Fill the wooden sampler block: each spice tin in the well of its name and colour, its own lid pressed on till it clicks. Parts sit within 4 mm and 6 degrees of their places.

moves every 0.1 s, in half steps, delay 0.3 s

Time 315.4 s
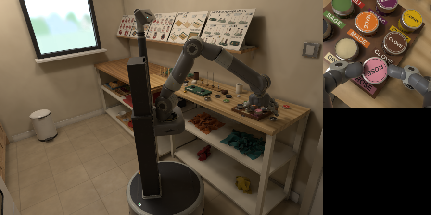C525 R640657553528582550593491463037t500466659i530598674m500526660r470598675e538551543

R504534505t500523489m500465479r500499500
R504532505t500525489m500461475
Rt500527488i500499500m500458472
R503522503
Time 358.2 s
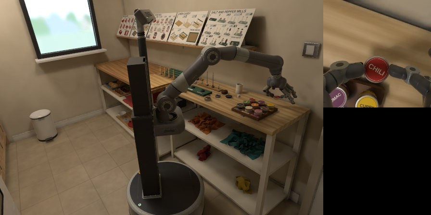C525 R681651586530592526577493437038t500468658i530595676m500528660r470598675e565568565

R422502532501466502500
R426504531501468502500
R432506529501474502500
R444510523501480502500
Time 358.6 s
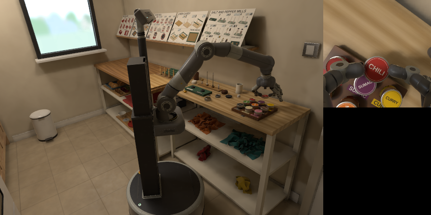C525 R664650593522592532591492460038t500468658i530595676m500528660r470595676e555559562

R461514516501486502500
R478514509
R490508503501498502500
hold
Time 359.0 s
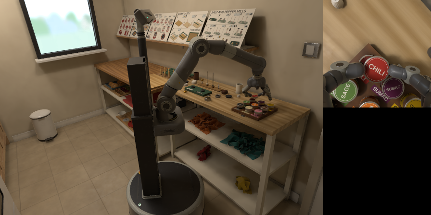C525 R650652599516592536597492477038t500468658i530595676m500528660r470595677e548554561

hold
hold
R501506502t500514494i500504498m500477489r500504498
R501512502t500523489i500505498m500465479r500505497
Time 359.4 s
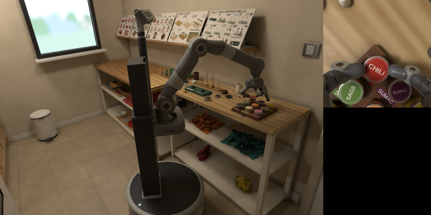C525 R648654600515592536597493479038t500468658i530595676m500528660r470595677e547553561

R500512500t500527485i500503499m500460473r500503499
R500510500t500528485i500499501m500459473r500499500
R500510500t500528484i500497501r500497501
R500512500i500497501r500497501
